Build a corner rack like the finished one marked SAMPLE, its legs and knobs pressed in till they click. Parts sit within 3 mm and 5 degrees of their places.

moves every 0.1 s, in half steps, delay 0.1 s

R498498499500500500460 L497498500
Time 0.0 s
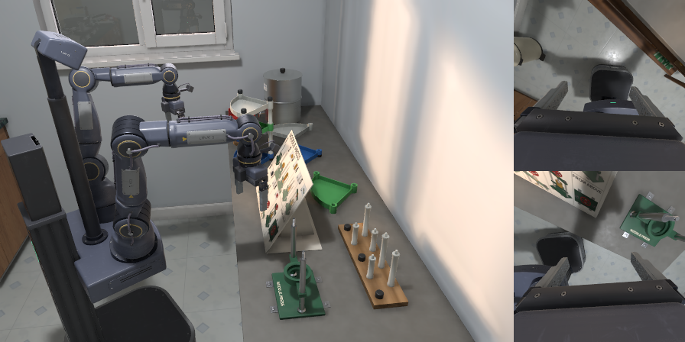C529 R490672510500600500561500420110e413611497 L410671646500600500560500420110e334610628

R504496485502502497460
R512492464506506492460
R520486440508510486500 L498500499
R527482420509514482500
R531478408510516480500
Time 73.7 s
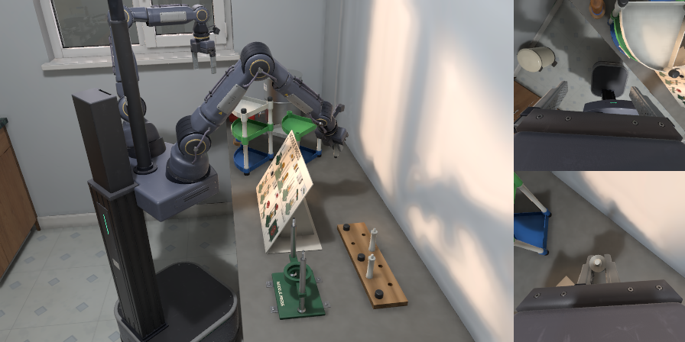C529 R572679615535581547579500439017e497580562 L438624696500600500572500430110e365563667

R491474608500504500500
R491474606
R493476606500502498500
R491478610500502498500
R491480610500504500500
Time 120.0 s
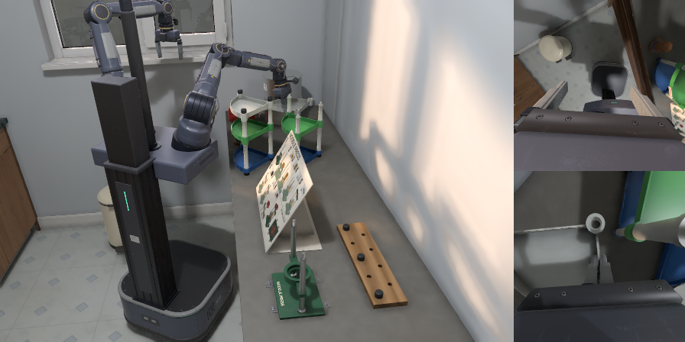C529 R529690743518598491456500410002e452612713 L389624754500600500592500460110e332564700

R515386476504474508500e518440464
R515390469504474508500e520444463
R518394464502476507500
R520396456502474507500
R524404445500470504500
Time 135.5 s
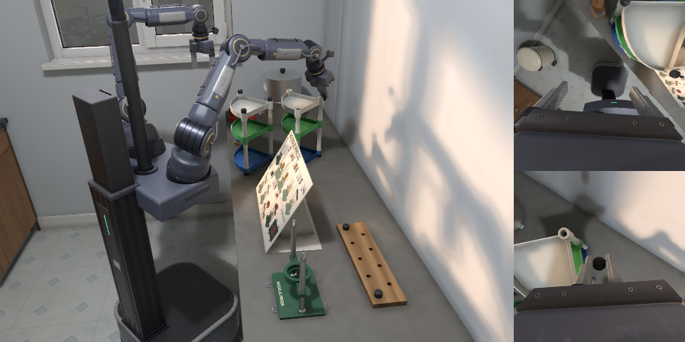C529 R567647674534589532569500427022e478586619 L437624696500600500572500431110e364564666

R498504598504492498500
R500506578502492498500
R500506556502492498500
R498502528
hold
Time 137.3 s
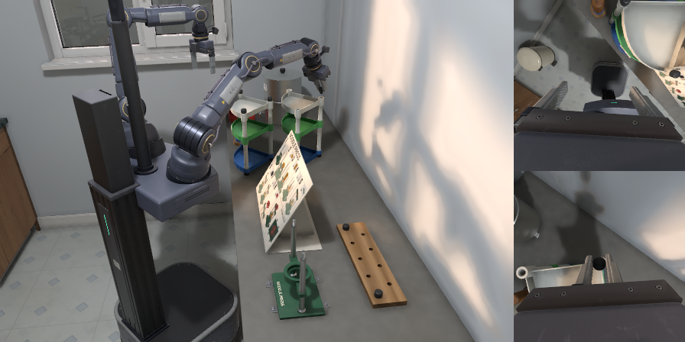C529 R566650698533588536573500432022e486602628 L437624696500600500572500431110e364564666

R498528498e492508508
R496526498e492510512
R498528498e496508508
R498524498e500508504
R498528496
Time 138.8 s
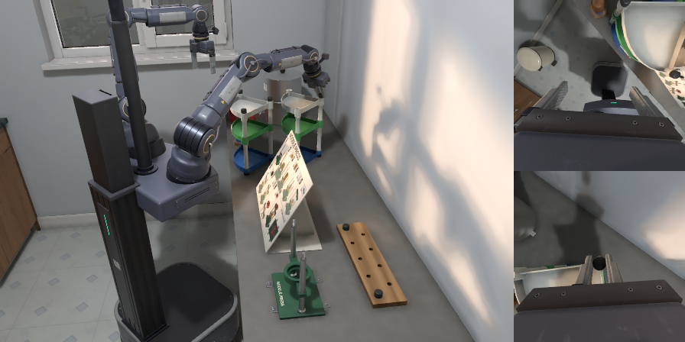C529 R566656698533587536573500432022e484603630 L437624696500600500572500431110e364564666

hold
R498496498
hold
hold
hold
R498502496
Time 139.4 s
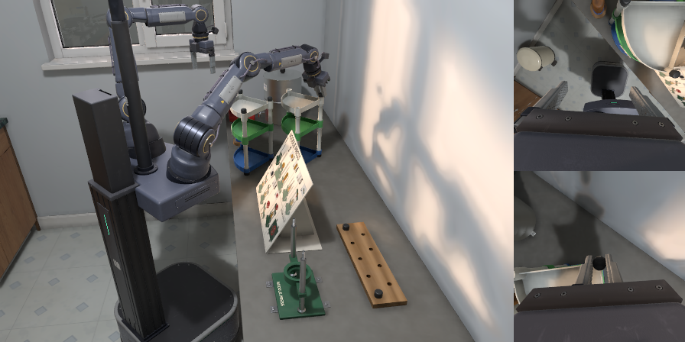C529 R566656698533587535573500432022e484603630 L437624696500600500572500431110e364564666

R498504498500500500518
hold
R496500498
hold
hold
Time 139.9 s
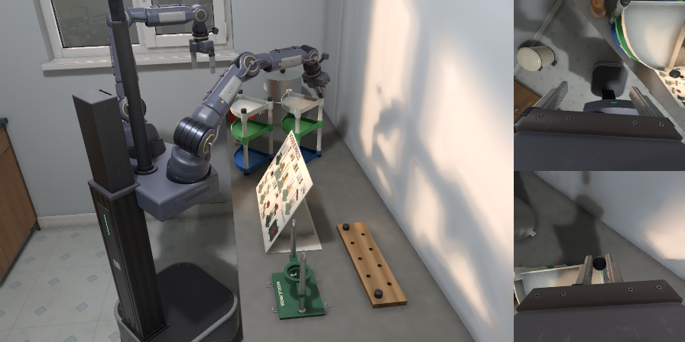C529 R566657698533587536573500432029e484603630 L437624696500600500572500431110e364564666

hold
hold
hold
R494468492
R488440482
R486426466500504500500
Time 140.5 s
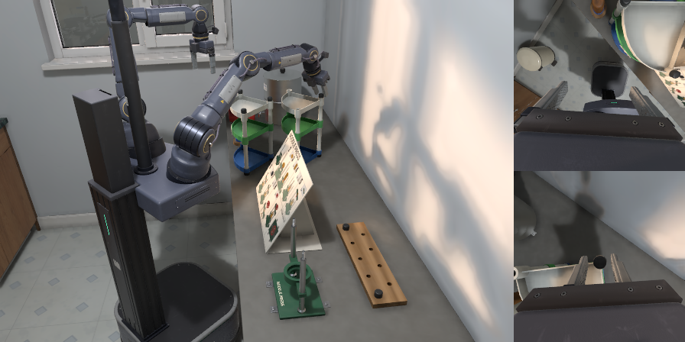C529 R566653697533587535573500432040e484602629 L437624696500600500572500431110e364564666

R488434446500510500506
R492450420500518500500
R494470398500522502500e456438468
R498484386500522502500
R500490380498522500500
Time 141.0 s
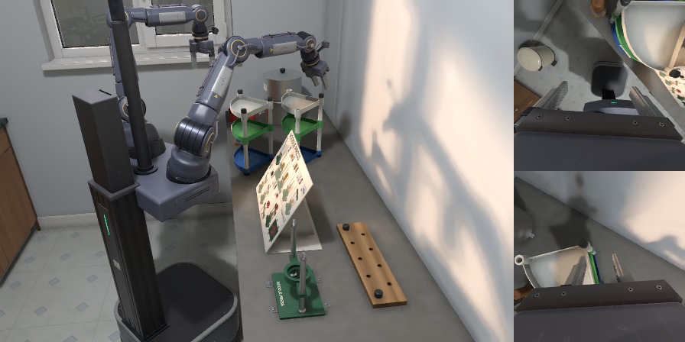C529 R564640678537588531564500423046e475587622 L437624696500600500572500431110e364564666

R498496382498520500500
R498500384498518500500
R500504382498518502500
R502508380500518502500
R502510382500518500500e488474458
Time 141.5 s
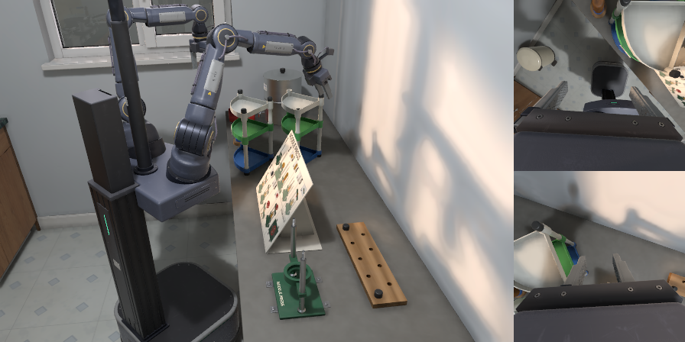C529 R564640648541588524550500413046e467574609 L437624696500600500572500431110e364564666

R500512380498516500500e490476460
R500514384498514500500e496480458
R502518382500516500500e500482454
R502520384500516500500e504486454
R502522384500514500500e508488456
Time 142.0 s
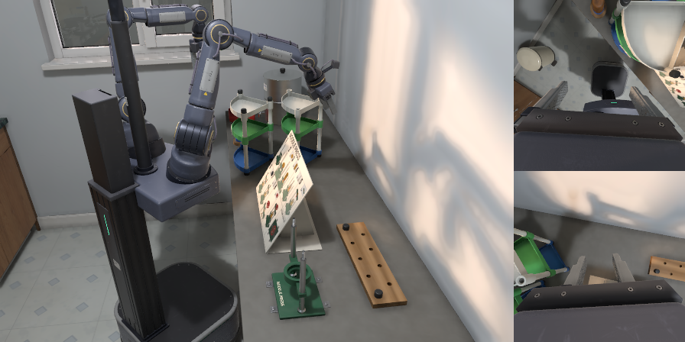C529 R564644617544588517536500407046e465567596 L437624696500600500572500431110e364564666

R502524384498514500500e512490456
R502524384498514500500e514494454
R504524386500514500500e518496456
R504528386500514500500e520500456
R504530386500514500500e524502456
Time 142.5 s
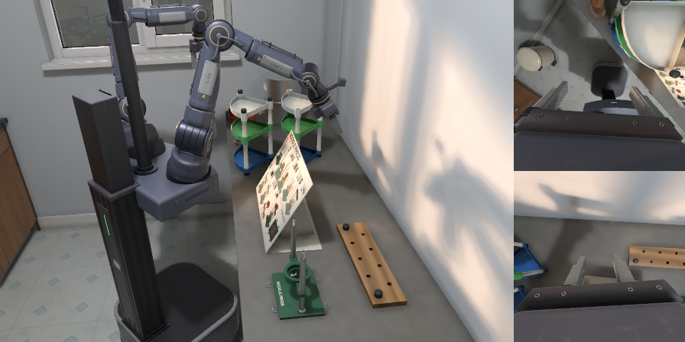C529 R566651586546588512524500403046e468565584 L437624696500600500572500431110e364564666

R504532386500512500500e526506458
R504530390500512500500e530508462
R504534386498514500500
R504534390500514500500
R504536390500512500500
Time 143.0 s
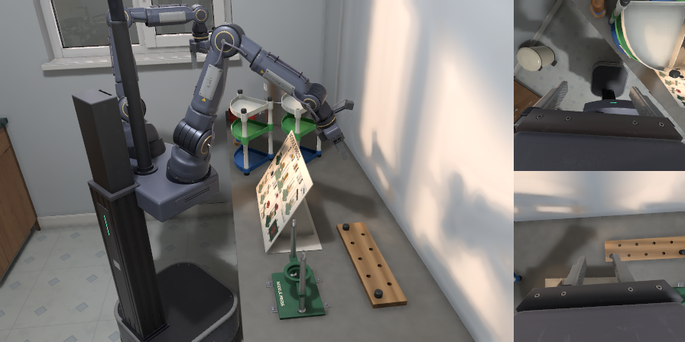C529 R567660557547588506513500401046e475566572 L437624696500600500572500431110e364564666

R506538388500512500500
R506538392500514500500
R506542390500516500500
R506542392498514498500
R506544392498514498500
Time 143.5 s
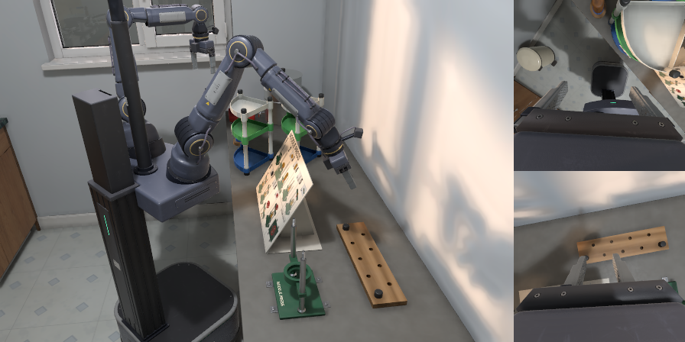C529 R570671528547588501500501400046e488573564 L437624696500600500572500431110e364564666

R506546392500514500500e560552470
R508550392500516500500e562560468
R510552396500516498500
R510556398498518498500
R510556402498518498500
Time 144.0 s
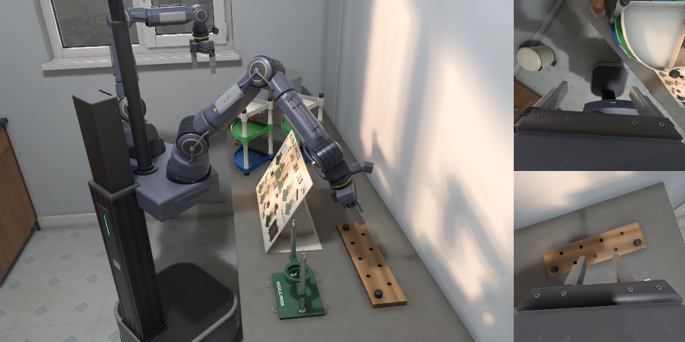C529 R572685500547588494487500401046e503587555 L437624696500600500572500431110e364564666

R512562404500518498500
R514566406500520498500
R518570412498522498500
R518568424498522498500
R516556444500518498500
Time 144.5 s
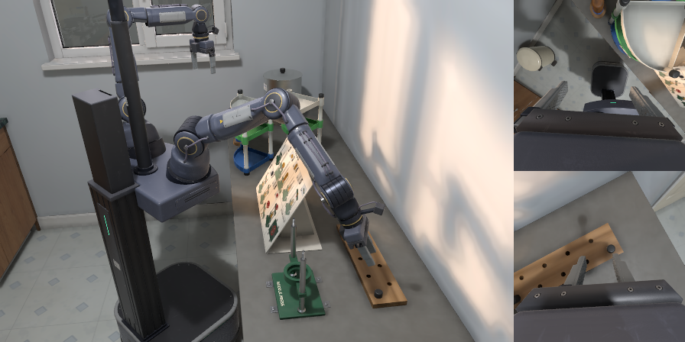C529 R577703476546588485470500405046e513608542 L437624696500600500572500431110e364564666

R510540464500514498500
R506522482
R502504494498504500500
hold
hold
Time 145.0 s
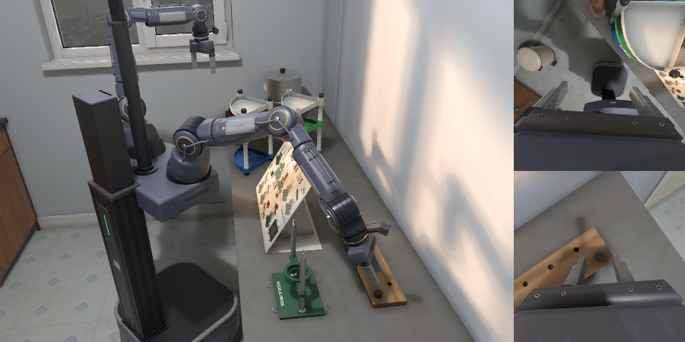C529 R579711469545588481461500408046e516621537 L437624696500600500572500431110e364564666

R496498500
hold
R500510500
R506530498e508534496
R508550496
R510558494
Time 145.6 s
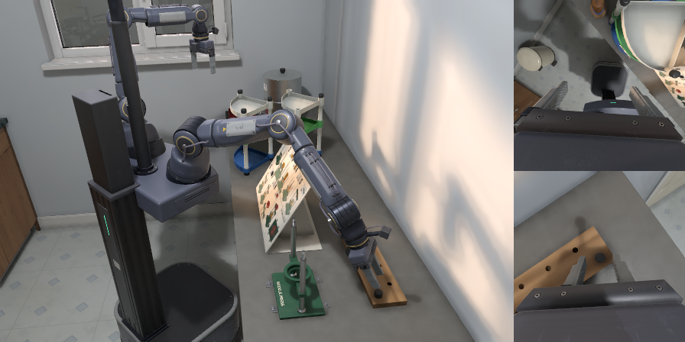C529 R580715469544588481461500408046e517623537 L437624696500600500572500431110e364564666

R510552494
R508542496
R504524498
hold
R498500500
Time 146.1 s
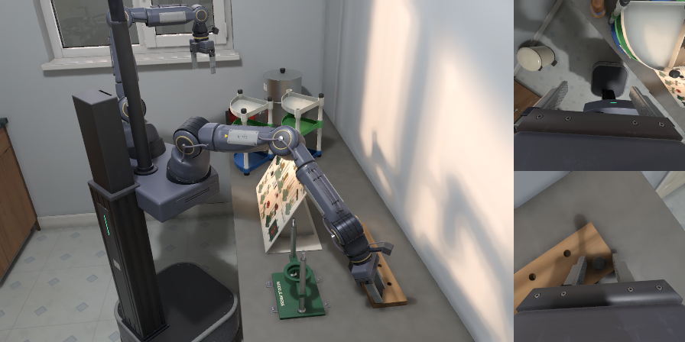C529 R583727467544588481461500408046e518635534 L437624696500600500572500431110e364564666

R498498500500500500460
R498498500500500500460
R498498500500500500460
R498498500500500498460
R498498500500500500471
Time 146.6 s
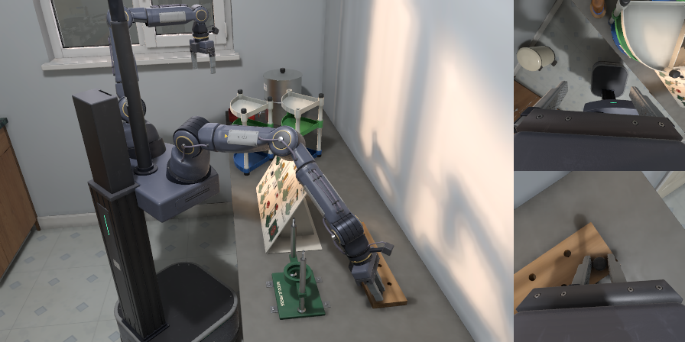C529 R583727467544588481461500408023e518635534 L437624696500600500572500431110e364564666

R498498500500500500500
hold
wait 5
R496498502
hold
R496496502
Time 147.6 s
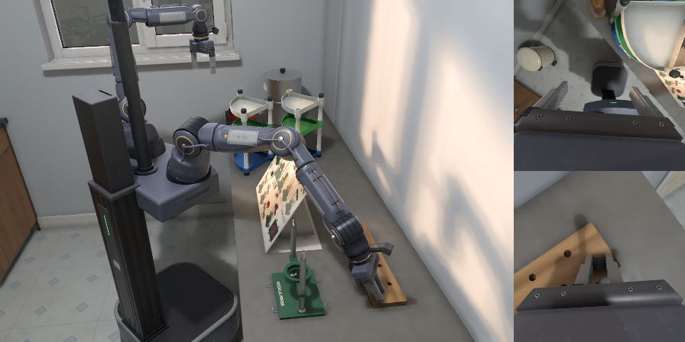C529 R583727468545587481461500408022e518635534 L437624696500600500572500431110e364564666

hold
hold
R498474502
R498450504
R498438508500498500500
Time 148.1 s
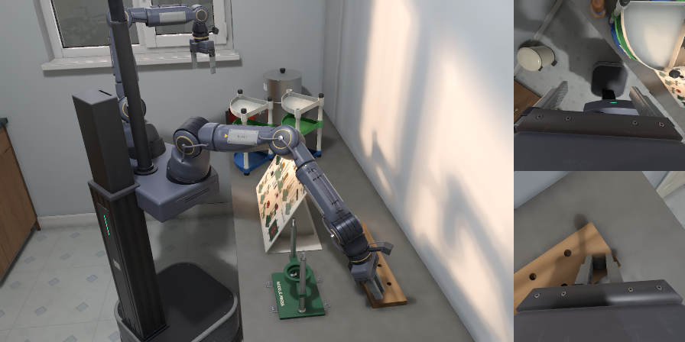C529 R583725468545587481461500408022e518633534 L437624696500600500572500431110e364564666

R496444514
R496452516500498500500
R496458520500496500500e500466522
R496448532500494500500e500458530
R496432546500492500500
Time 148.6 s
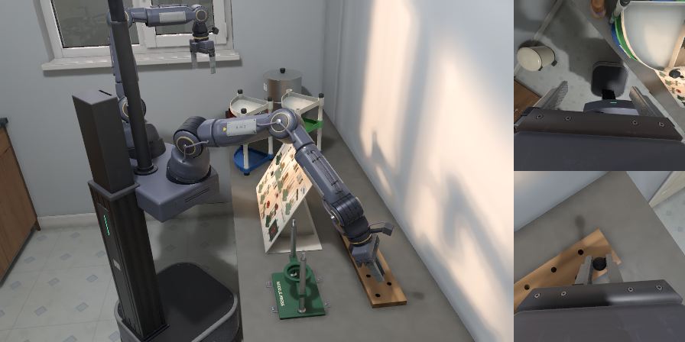C529 R582712471545587482463500407022e517622539 L437624696500600500572500431110e364564666

R492422560500492502500
R488418570500490502500
R486420576502488500500
R484424580502488500500
R482428586500488502500
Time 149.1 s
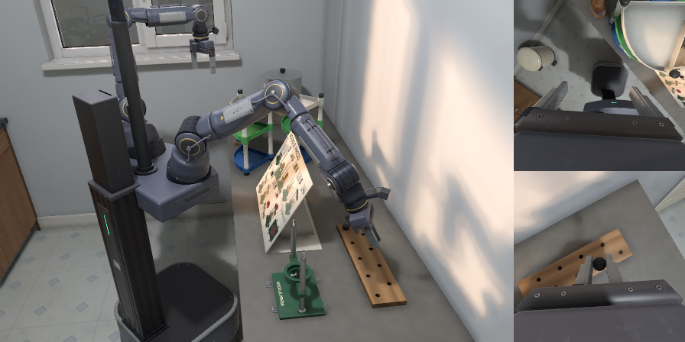C529 R581692488546588486471500404022e513602551 L437624696500600500572500431110e364564666

R482434588500488502500
R480438592500488500500e454436550
R478444594500486500500e452440546
R478448598500486500500e446444542
R478452596502486502500
